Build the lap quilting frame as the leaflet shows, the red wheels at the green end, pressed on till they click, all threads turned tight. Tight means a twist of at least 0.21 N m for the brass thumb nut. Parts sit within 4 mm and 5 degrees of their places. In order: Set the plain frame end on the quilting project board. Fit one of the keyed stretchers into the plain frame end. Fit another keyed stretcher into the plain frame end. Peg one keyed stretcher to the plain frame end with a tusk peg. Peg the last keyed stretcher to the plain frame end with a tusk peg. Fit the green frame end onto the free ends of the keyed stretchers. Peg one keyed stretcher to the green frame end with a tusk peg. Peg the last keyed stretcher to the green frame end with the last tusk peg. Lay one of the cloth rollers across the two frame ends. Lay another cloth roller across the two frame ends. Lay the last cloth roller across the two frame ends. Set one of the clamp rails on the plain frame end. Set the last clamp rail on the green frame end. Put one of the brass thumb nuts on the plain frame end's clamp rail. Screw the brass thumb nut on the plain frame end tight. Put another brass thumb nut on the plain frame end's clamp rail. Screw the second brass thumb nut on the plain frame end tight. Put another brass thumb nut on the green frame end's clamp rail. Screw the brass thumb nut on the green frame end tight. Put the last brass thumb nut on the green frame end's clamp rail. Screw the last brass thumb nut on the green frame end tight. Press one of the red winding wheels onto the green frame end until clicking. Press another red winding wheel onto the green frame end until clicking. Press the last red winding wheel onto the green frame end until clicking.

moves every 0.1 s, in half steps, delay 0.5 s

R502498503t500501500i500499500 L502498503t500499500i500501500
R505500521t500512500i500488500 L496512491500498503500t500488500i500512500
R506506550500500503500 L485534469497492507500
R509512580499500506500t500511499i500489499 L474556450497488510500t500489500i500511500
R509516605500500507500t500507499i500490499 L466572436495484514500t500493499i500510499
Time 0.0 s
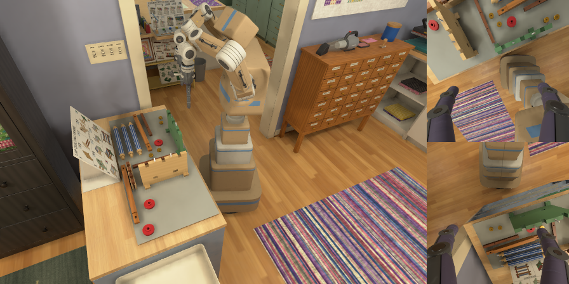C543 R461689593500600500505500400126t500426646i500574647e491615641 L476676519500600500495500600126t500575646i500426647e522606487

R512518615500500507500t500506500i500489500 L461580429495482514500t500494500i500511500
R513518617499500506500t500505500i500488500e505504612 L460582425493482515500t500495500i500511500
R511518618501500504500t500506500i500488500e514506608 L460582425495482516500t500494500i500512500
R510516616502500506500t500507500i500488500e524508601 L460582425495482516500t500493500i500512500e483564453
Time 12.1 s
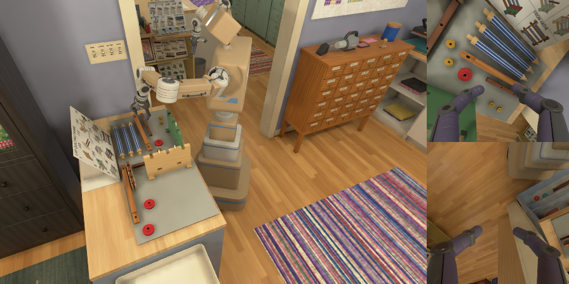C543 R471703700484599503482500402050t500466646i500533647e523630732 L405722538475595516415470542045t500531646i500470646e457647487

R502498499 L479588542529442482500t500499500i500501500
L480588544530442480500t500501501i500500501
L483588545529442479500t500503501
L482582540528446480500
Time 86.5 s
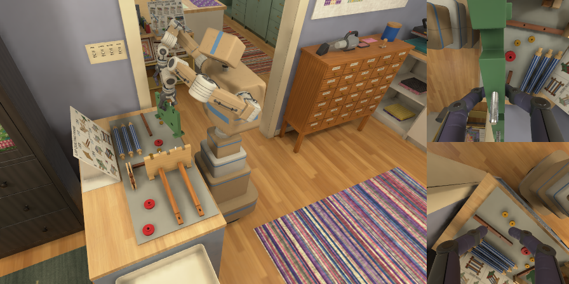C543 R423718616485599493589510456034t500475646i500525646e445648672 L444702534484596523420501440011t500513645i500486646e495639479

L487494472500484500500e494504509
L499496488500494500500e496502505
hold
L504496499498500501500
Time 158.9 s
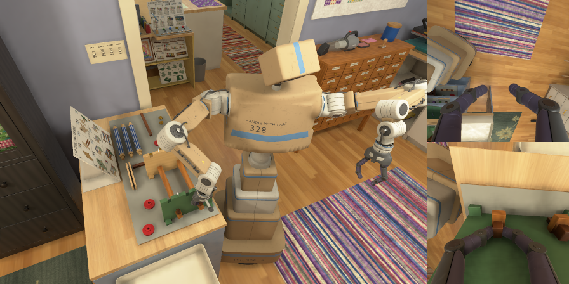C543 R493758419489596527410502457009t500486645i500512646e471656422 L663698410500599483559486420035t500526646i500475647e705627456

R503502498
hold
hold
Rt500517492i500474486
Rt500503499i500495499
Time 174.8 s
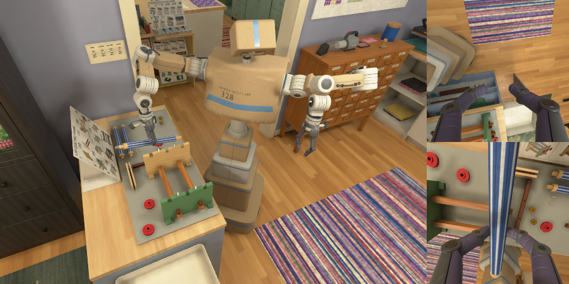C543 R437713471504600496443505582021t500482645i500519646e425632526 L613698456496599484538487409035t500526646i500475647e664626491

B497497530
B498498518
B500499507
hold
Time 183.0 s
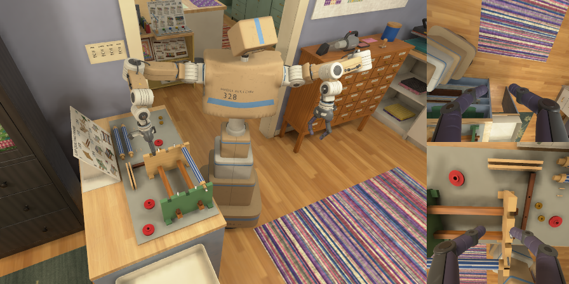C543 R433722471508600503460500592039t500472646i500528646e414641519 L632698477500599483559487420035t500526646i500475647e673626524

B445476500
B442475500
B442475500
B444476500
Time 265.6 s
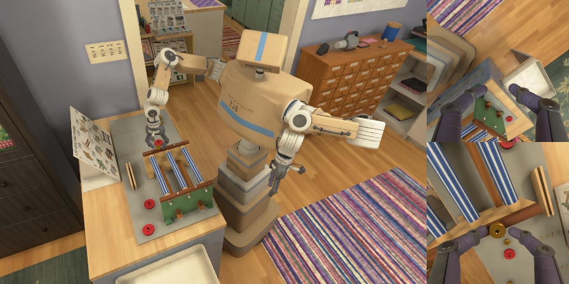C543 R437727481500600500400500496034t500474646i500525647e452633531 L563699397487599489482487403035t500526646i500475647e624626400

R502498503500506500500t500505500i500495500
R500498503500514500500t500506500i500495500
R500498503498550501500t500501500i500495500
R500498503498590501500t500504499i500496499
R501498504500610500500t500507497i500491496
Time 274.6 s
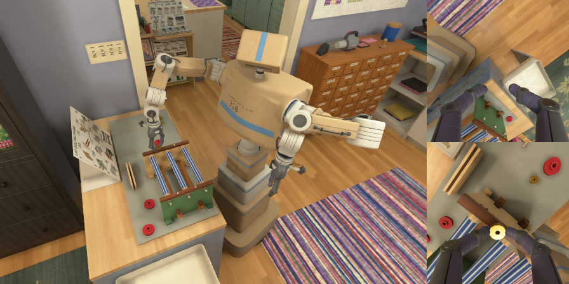C543 R437728481500600500562500578022t500480646i500519646e448640532 L563699397487599489482487403035t500526646i500475647e624626400

R500496503500614500500e501506494
R500498503500616500500e504498495
R501496504500614500500
R500496503500612500500e502500496
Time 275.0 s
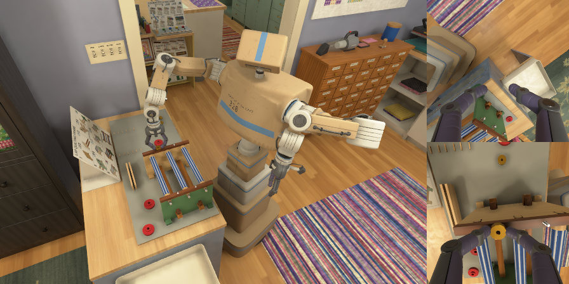C543 R437728481500600500600500508022t500481646i500519646e448640532 L563699397487599489482487403035t500526646i500475647e624626400

R500498503500612500500t500509497i500484494e504498495
R500496503500612500500e504498495
R500496503500612500500e502500496
R500496503500616500500e502500496
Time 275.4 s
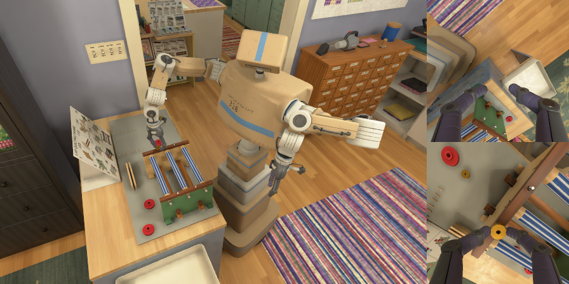C543 R437728481500600500573500432022t500481646i500520646e448641532 L563699397487599489482487403035t500526646i500475647e624626400

R500496503500614500500e502500496
R501496504500616500500
R501496504500606500500e498510497
R499498506500566500500
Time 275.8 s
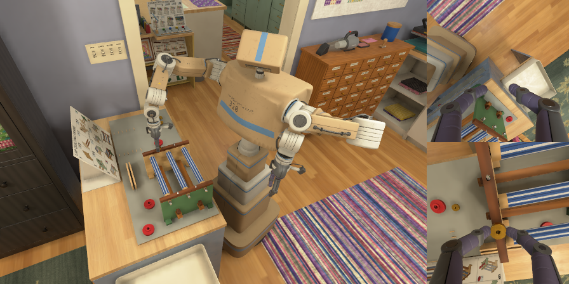C543 R437728481500600500500500400022t500481646i500519646e448641532 L563699397487599489482487403035t500526646i500475647e624626400

hold
R501496504500504500500
hold
Rt500508498i500489497
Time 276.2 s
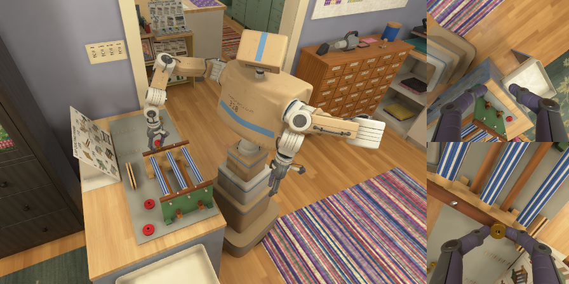C543 R437728481500600500433500425022t500480646i500519646e448641532 L563699397487599489482487403035t500526646i500475647e624626400

R501496504498498501500t500503499i500496499
R501496504498488501500t500499500i500501500
R500498503500450500500t500497500i500503500
R500498503500410500500t500496500i500504500
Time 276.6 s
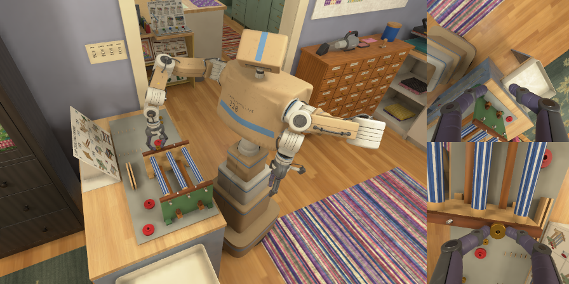C543 R437728481501600500415501448022t500480646i500519646e447642532 L563699397487599489482487403035t500526646i500475647e624626399

R501498502500392500500
R502498503500388500500t500497500e511480492
R502498503500388500500
R501496504500384500500i500501500
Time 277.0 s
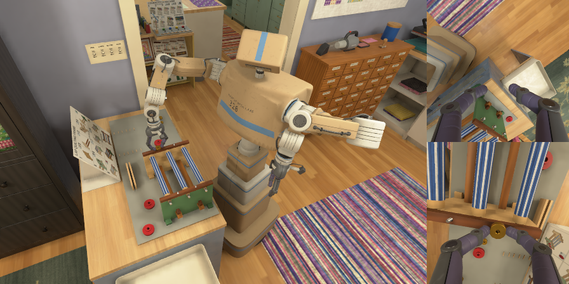C543 R437728482500600500423500436026t500478646i500521646e448641532 L563699397487599489482487403035t500526646i500475647e624626399

R501498504500384500500i500501500e505496494
R500498503500388500500e500506497
R501498502500388500500
R501498502500386500500e502500496
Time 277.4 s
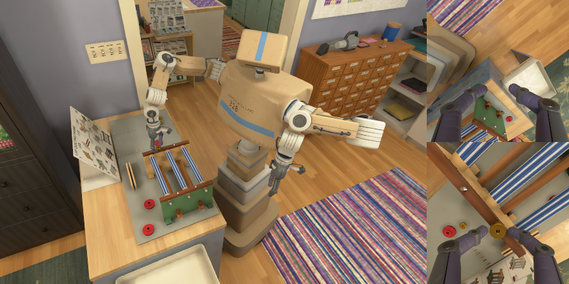C543 R437728481500600500482500402032t500475646i500524647e449639532 L563699397487599489482487403035t500526646i500475647e624626399

R502496503500386500500e499504498
R501498504500386500500
R501498504500388500500e502502496
R501498504500386500500e499506498
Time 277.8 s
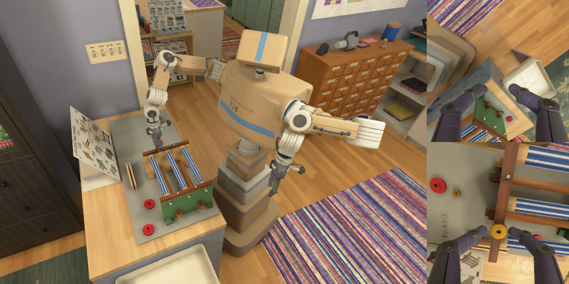C543 R437728481500600500569500428034t500474646i500525647e450637531 L563699397487599489482487403035t500526646i500475647e624626400

R501498504500388500500
R500498503500384500500e502502496
R501498502500386500500
R502498503500388500500e499506498
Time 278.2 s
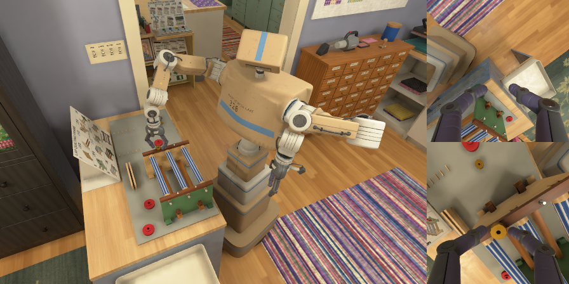C543 R437728481500600500600500502034t500474646i500525647e450636531 L563699397487599489482487403035t500526646i500475647e624626399

R502496503500386500500
R501498504500386500500e499506498
R500498503500386500500
R501498504499388498500e499506496
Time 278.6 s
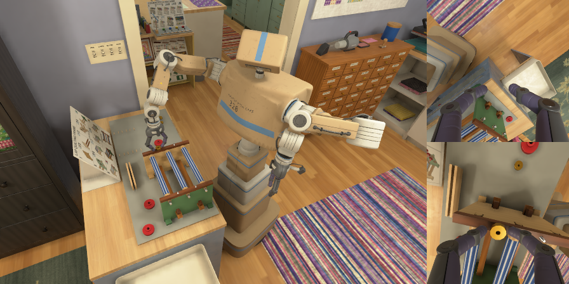C543 R437728481500600500567500574034t500474646i500525647e450636531 L563699397487599489482487403035t500526646i500475647e624626400

R502496503500386500500
R501498504500386500500e501504494
R500498503500386500500e498510497
R500498503499386498500
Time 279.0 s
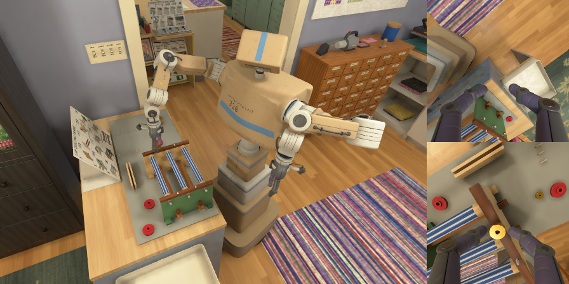C543 R437728481500600500501500600034t500474646i500525647e450636531 L563699397487599489482487403035t500526646i500475647e624626400

R501498502500386500500
R502498503500394500500
R501498504500434500500
R500496503500476500500
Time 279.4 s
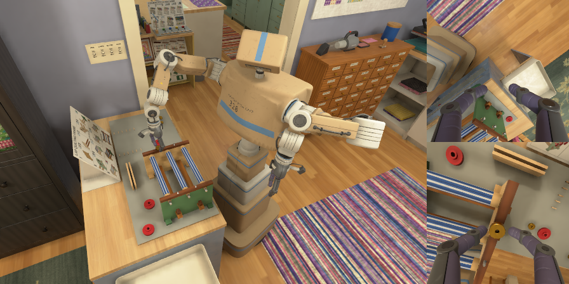C543 R437728481500600500427500568034t500474646i500525647e450636531 L563699397487599489482487403035t500526646i500475647e624626400

hold
hold
Rt500506500i500495500
R502498503497502500500
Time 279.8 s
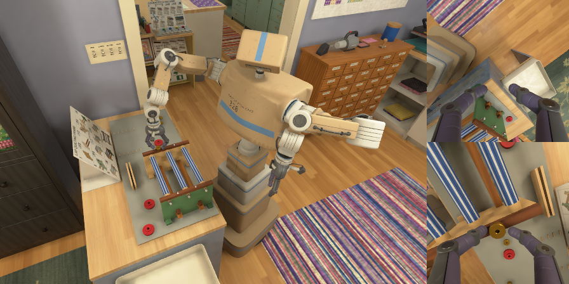C543 R437728482500600501400500498034t500474646i500525647e451634531 L563699397487599489482487403035t500526646i500475647e624626400

R502498503497506500500t500506500i500495500
R501498504500514500500t500501500i500495500
R501498504500550500500i500495500
R500498503500590500500t500505498i500495498
R500498503500608500500t500510497i500490496
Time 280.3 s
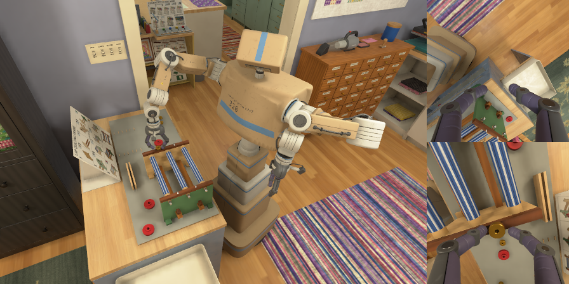C543 R437728481500600501400500494030t500477646i500523647e451634531 L563699397487599489482487403035t500526646i500475647e624626400

R500498503500612500500t500513495i500486494
R500498503500614500500
R500498503500612500500
R501498504500612500500t500511496e498512497
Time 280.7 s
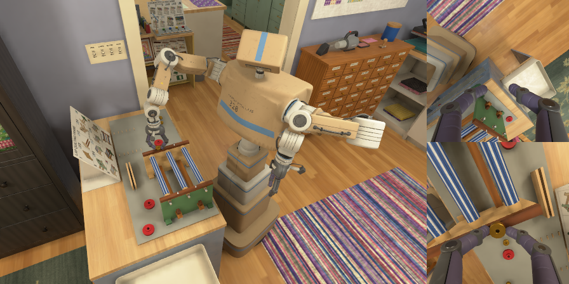C543 R437728481500600500401500511025t500478647i500520647e451635531 L563699397487599489482487403035t500526646i500475647e624626400

R501498504500614500500
R500496503500614500500e502500496
R500496503500614500500
R501498504500612500500e504496495
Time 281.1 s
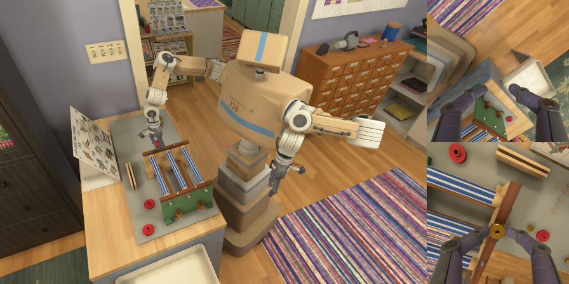C543 R437728481500600500446500584023t500480646i500519646e448640532 L563699397487599489482487403035t500526646i500475647e624626400

R501498504500612500500
R501496504500612500500e503502493
R501498504500614500500e504498495
R501498504500614500500
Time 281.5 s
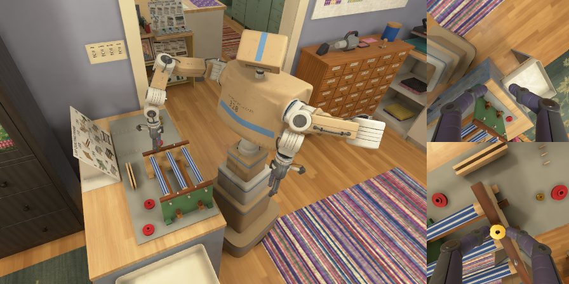C543 R437728481500600500516500599023t500480646i500519646e448641532 L563699397487599489482487403035t500526646i500475647e624626400

R500496503500614500500e503502493
R500498503500614500500
R501498504500616500500e503500493
R501498504500614500500e504496495
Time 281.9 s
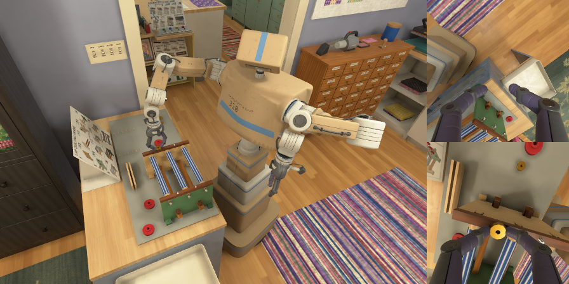C543 R437728481500600500588500547023t500480646i500519646e448641532 L563699397487599489482487403035t500526646i500475647e624626400

R501496504500614500500
R501496504500612500500e502500496
R501498504500614500500e504498495
R501496504500614500500e504498495
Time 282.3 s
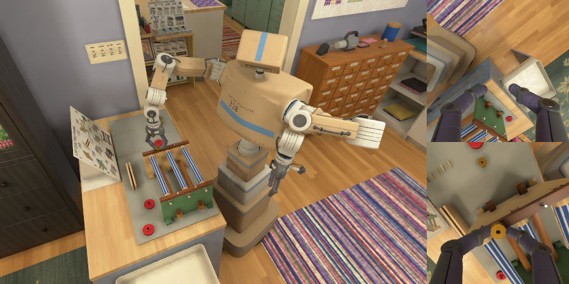C543 R437728481500600500597500478023t500481646i500520646e448641532 L563699397487599489482487403035t500526646i500475647e624626400

R501496504500612500500e502500496
R501498504500614500500e500504497
R501498504500612500500e500504497
R500496503500616500500e500504500
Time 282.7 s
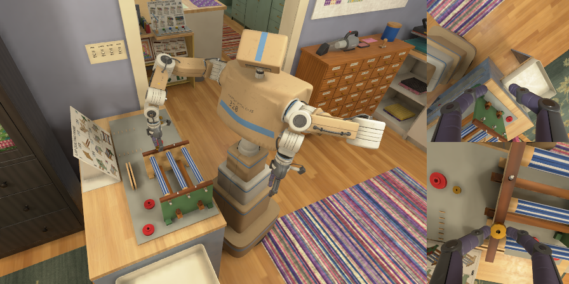C543 R437728481500600500550500413023t500481646i500520646e448641532 L563699397487599489482487403035t500526646i500475647e624626399

R500496503500606500500
R500498503498566501500
R500498503498526501500
R501496504500506500500
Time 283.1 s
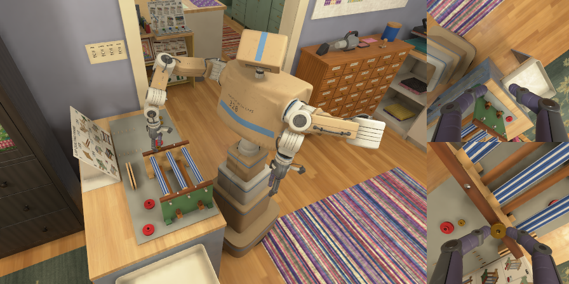C543 R437728481500600500460500408023t500481646i500520646e448641532 L563699397487599489482487403035t500526646i500475647e624626400

hold
hold
Rt500507498i500490497
Rt500505499i500494498
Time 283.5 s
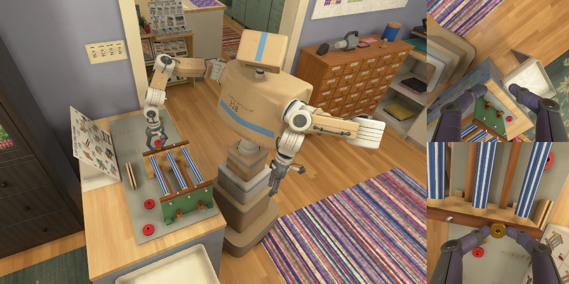C543 R437728481500600500415500447023t500480646i500519646e447643532 L563699397487599489482487403035t500526646i500475647e624626400

R501496502
hold
hold
R502496503500496500500t500504499i500495499
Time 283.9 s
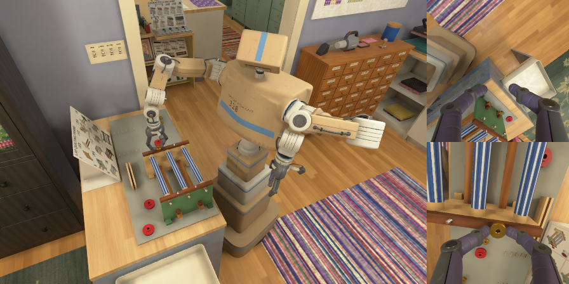C543 R437728481500600500414500448023t500480646i500519646e447643532 L563699397487599489482487403035t500526646i500475647e624626400

R502496503500488500500t500501500i500498500
R501498502500454500500t500499500i500501500
R500498503498416501500t500496500i500503500e508484494
R501496504500396500500t500495500i500504500
R501496504500392500500
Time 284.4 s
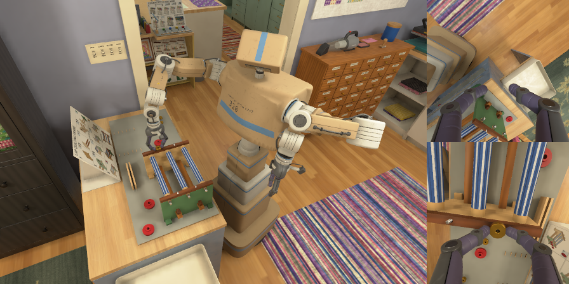C543 R437728481500600500415500448024t500479646i500520646e447643532 L563699397487599489482487403035t500526646i500475647e624626400

R502498503499394498500
R501498504500394500500
R501498504500392500500i500501500
R500498503500390500500t500500499e503500493
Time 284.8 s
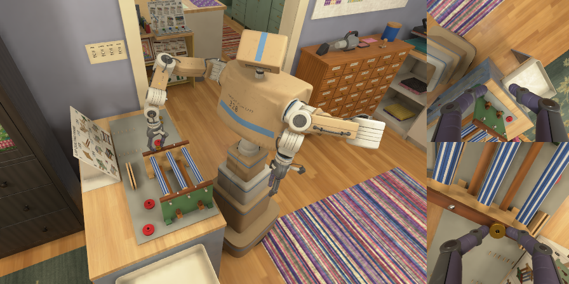C543 R437728481500600500444500417028t500477647i500522647e448641532 L563699397487599489482487403035t500526646i500475647e624626400

R502498503500394500500
R502498503500394500500e500504497
R501498502500392500500e500506497
R500498503500392500500
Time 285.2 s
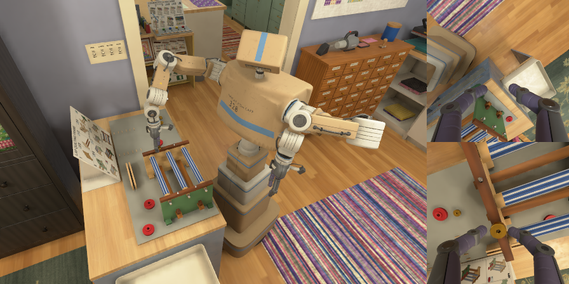C543 R437728481500600500528500404034t500474647i500524647e450636531 L563699397487599489482487403035t500526646i500475647e624626400

R501498504500394500500e500502497
R501496504500390500500
R501498504500394500500e499506496
R501498502500394500500
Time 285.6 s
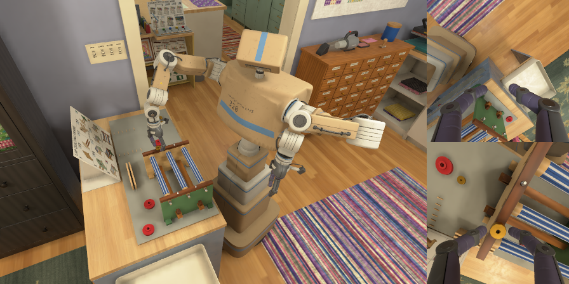C543 R437728481500600500582500443035t500474646i500525647e450636531 L563699397487599489482487403035t500526646i500475647e624626399

R502498503500394500500e500504497
R502496503500390500500e499506498
R501498504500392500500
R500498503500392500500e502502496
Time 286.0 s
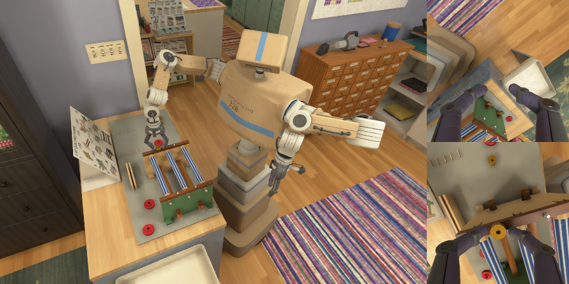C543 R437728481500600500596500528035t500474646i500525647e450636531 L563699397487599489482487403035t500526646i500475647e624626400

R500498503500392500500e500506497
R500498503500392500500
R500498503500394500500e500502497
R502496503499392498500
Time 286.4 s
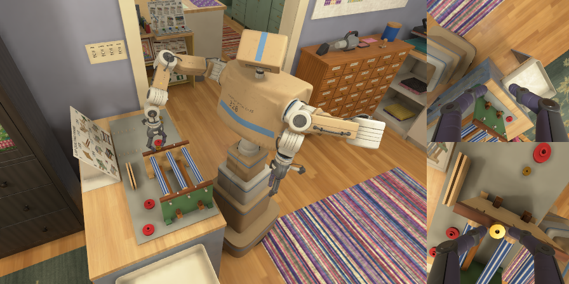C543 R437728481500600500549500587035t500474646i500525647e450637531 L563699397487599489482487403035t500526646i500475647e624626399

R501498504499390498500e499504498
R502498503500390500500
R501498504500394500500e502502496
R501496502498398501500
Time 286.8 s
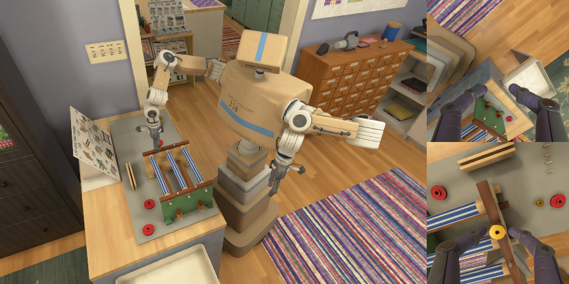C543 R437728481500600500474499597035t500474646i500525647e450636531 L563699397487599489482487403035t500526646i500475647e624626400

R500498503500436500500
R501498504500476500500
hold
hold
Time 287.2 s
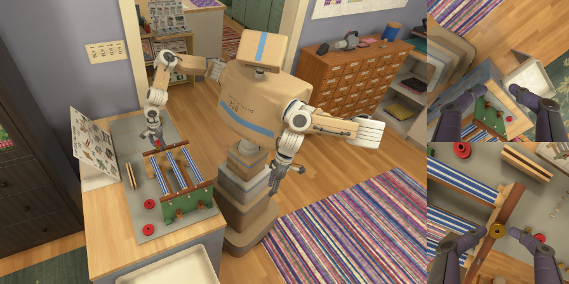C543 R437727481500600500413500549035t500474646i500525647e450636531 L563699397487599489482487403035t500526646i500475647e624626400

Rt500505500i500494500
hold
hold
Rt500505500i500494500
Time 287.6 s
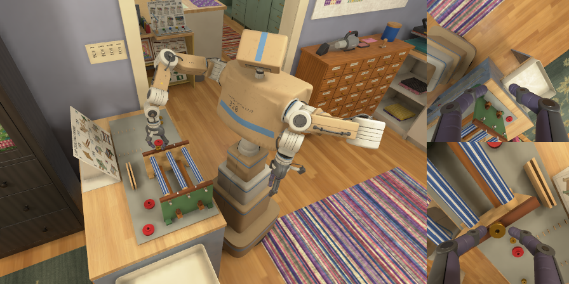C543 R437728481500600500403500522035t500474646i500525647e451635531 L563699397487599489482487403035t500526646i500475647e624626400

Rt500499500i500494500
Rt500505498i500491497
Rt500511496i500483493
Rt500517493i500476488
